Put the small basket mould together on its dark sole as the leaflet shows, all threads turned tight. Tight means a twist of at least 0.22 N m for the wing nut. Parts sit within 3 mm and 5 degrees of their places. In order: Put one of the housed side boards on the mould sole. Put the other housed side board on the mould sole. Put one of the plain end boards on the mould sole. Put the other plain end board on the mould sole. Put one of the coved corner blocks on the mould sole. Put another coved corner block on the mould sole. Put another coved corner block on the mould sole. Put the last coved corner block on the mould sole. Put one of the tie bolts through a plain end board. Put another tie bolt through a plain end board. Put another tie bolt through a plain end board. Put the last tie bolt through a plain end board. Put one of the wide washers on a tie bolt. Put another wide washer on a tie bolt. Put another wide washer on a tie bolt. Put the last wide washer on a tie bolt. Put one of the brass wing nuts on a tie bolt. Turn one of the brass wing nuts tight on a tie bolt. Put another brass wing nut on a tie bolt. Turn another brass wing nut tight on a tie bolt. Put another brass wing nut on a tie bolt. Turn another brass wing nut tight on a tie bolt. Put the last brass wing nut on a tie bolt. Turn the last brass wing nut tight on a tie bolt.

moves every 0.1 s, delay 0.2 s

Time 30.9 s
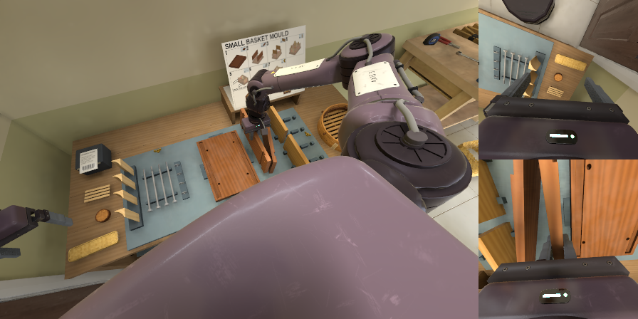C562 R517671371500600500407500463018e571560340 L378627260500600500420500440110e387520194 E464561

R477504475
R484513482e483507505
R491511491500499500500e486505504
R497507495e492503502
R500504496
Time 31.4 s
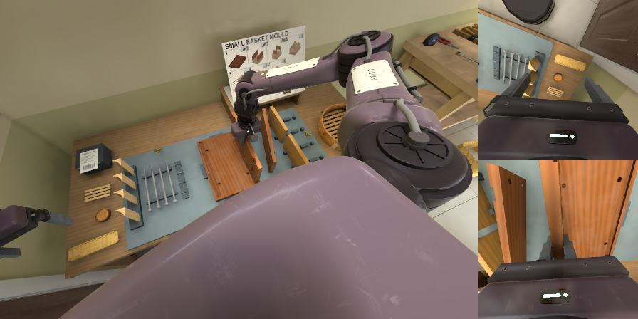C562 R508671361500600500407500463018e567561341 L379627260500600500420500440110e387520195 E464561

hold
R500499498
hold
hold
hold
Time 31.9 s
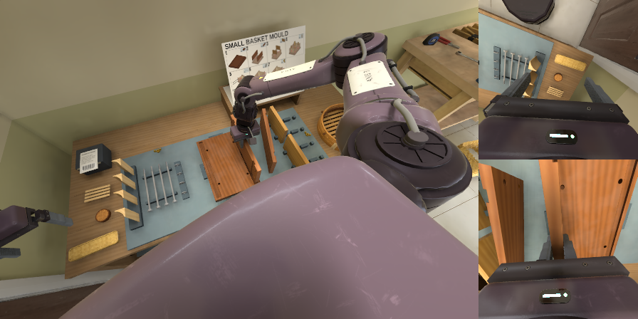C562 R507673360500600500407500463018e566562341 L378627260500600500420500440110e387520195 E464561

hold
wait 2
R501501499
R500505499
R500507499
R501508499
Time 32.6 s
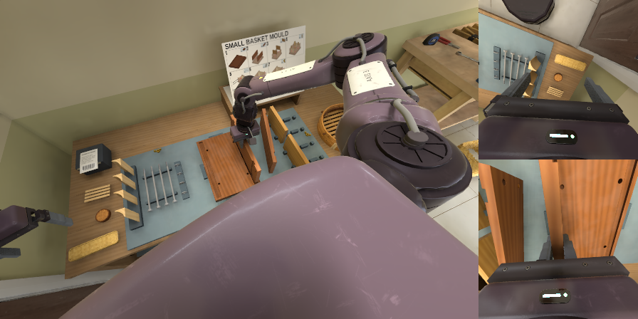C562 R507673360500600500407500463018e566562341 L378627260500600500420500440110e387520195 E464561

R501508499
R501506499
R501504499
R501503499499500500500
hold
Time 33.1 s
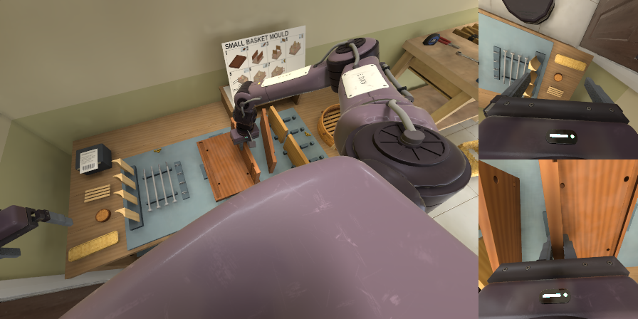C562 R507678360500600500407500463018e564565341 L378627260500600500420500440110e387520195 E464561

hold
hold
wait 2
R500500498500500500522
hold
hold
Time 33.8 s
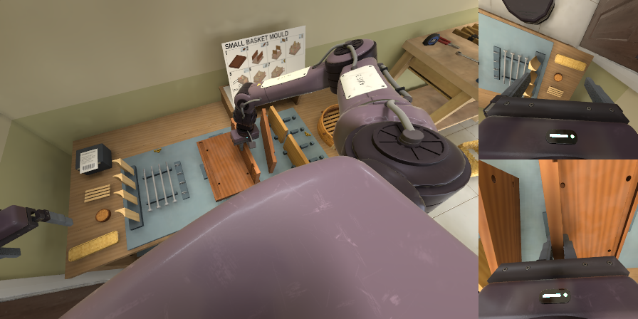C562 R507679361500600500407500463018e564565341 L378627260500600500420500440110e387520195 E464561

hold
hold
hold
hold
hold
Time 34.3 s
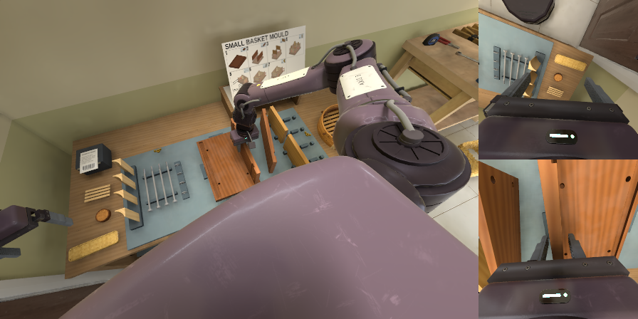C562 R507679360500600500407500463040e564565342 L378627260500600500420500440110e387520195 E464561

hold
R501495500
R501487500
R502470499
R505456498500501500505e514480499
R514452498500504500500
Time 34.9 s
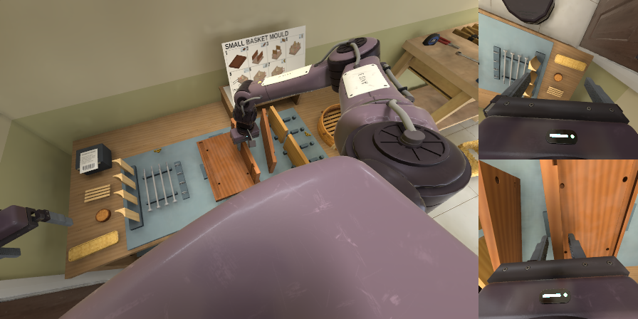C562 R507673360500600500407500463040e567562341 L378627260500600500420500440110e387520195 E464561

R527457497500508500508
R541472497500510500500
R550488497500511500500
R550501496499510499500
R542508496499509499500
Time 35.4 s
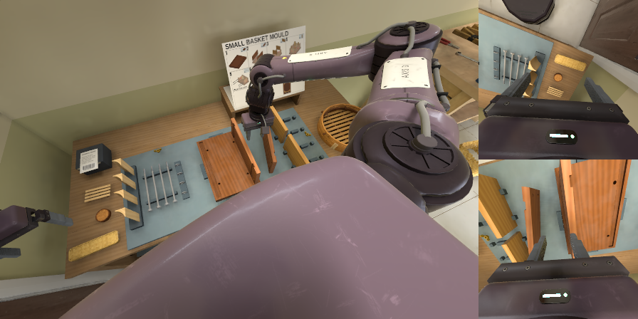C562 R523655360499600500403500476048e586554334 L378627260500600500420500440110e387520195 E464561

R529511497500507500500
R518510499501504500500
R510507498500502500500
R505503498500502500500
R503501499
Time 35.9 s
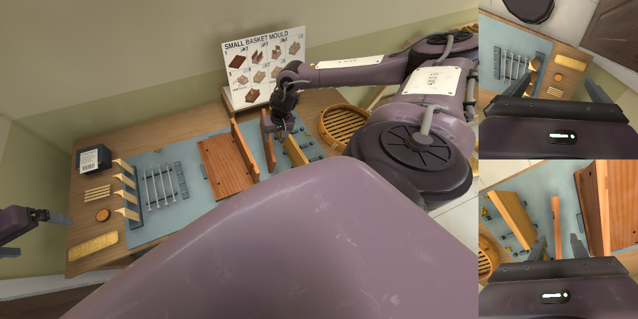C562 R538660359500600500401500487048e594554327 L378627260500600500420500440110e386520195 E464561

hold
hold
hold
hold
R498509513
R496520528
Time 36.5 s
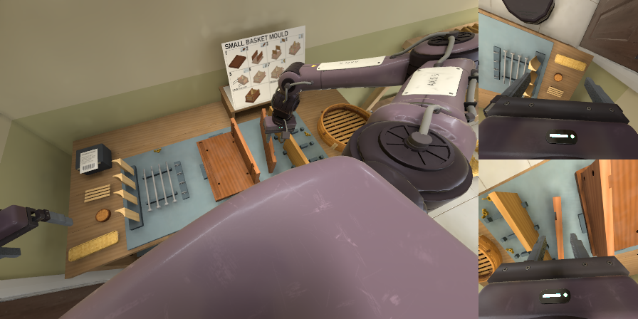C562 R538660359500600500401500488048e594554327 L378627260500600500420500440110e386520195 E464561

R496525532500501500500
R496526530e471509519
R497528523
R498527517
R501523509
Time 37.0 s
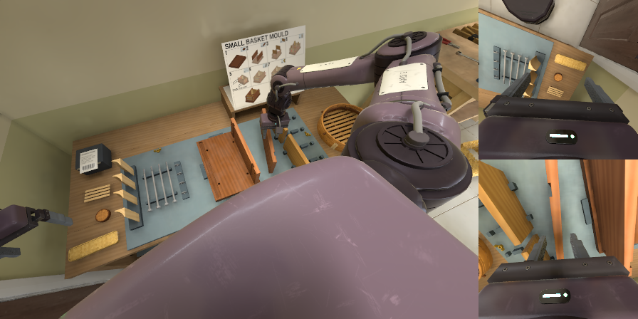C562 R536674374500600499401500489048e581559335 L378626260500600500420500440110e387520195 E464561

R500517505
R500512503
R499509502
R500505501
R500501500
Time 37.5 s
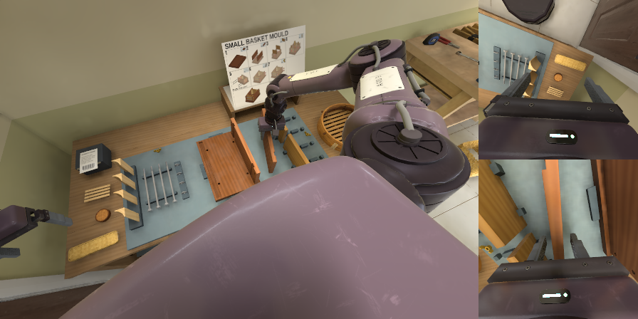C562 R536683378500600500401500489048e575564338 L378626260500600500420500440110e386520195 E464561

hold
R500499499500500500460
R501499499500500500460
R501499499501500500460
hold
R500499498500500500465
hold
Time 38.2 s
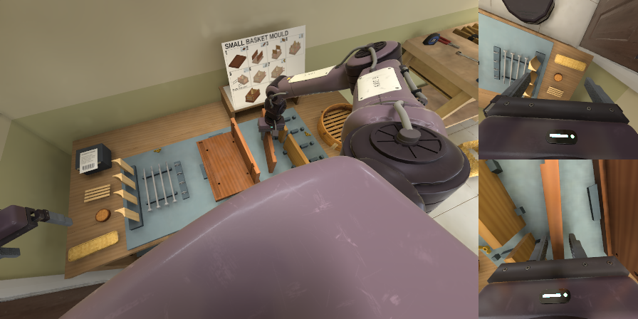C562 R536684379500600501401500489028e575564338 L378626260500600500420500440110e387520195 E464561

hold
hold
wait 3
R500494498
R500487499
R500469500
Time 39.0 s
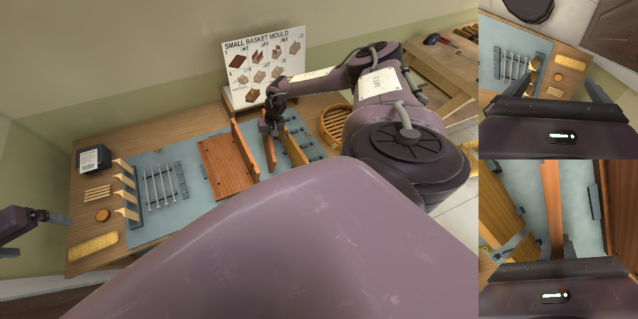C562 R536684378500600500401500489018e575564337 L378626260500600500420500440110e387520194 E464561

R500451499500498500500
R498441498500497500500e516478495
R493440496500496500500e512479495
R483444491500496500500
R471452486500496500500
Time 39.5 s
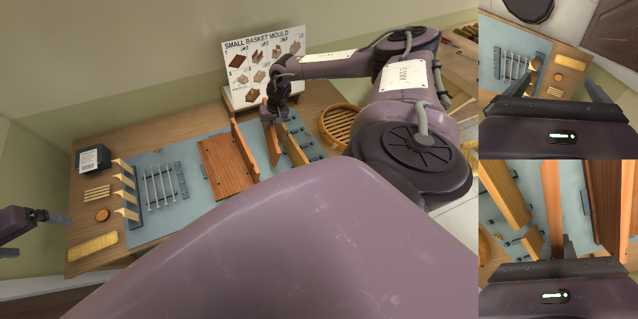C562 R535659378500600500401500485018e584554334 L378626260500600500420500440110e386520194 E464561

R459467480500496500500
R451479476500496500500
R447489473500495500500e467499518
R446496473500495500500e461499518
R446499473500495500500e458501516
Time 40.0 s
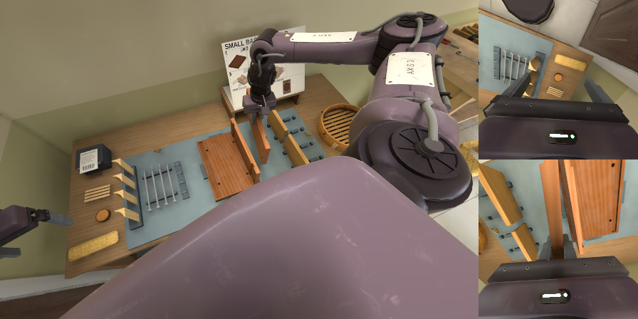C562 R513644367500600500403500477018e576551338 L378627260500600500420500440110e386520195 E464561

R448501473500496500500e455504514
R449507473500496500500e453506511
R451515475500496501500e451510508
R455526477500495501500e451515504
R460534479500495501500e454519500
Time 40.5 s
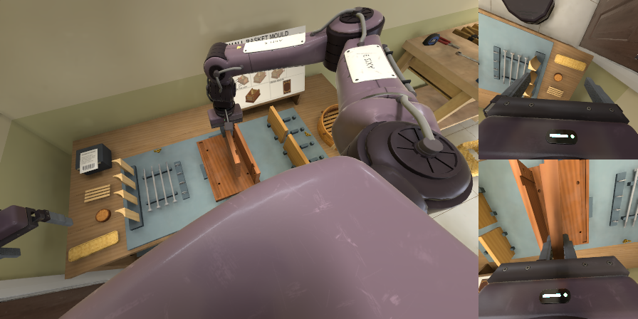C562 R484648353501600500405500470018e553554345 L379627260500600500420500440110e387520195 E464561

R468539482500496500500e460523496
R476539487501497500500e464521494
R484531491501498501500
R491520494
R496510497
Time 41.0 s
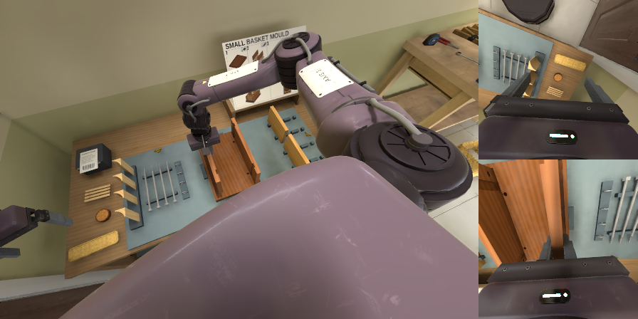C562 R468668344500600500407500463018e533564343 L379627260500600500420500440110e387520194 E464561

R499504498
R500501499
hold
hold
hold
